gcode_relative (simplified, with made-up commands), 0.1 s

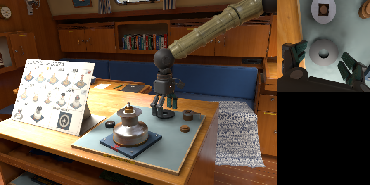R 811 -327 36, -1 0 -100, 19 98 0, 101. Base. Camera 446 522 435, 48 -82 -32, -87 -49 -5

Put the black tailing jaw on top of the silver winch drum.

G91 G1 X0.0 Y-0.1 Z-3.0
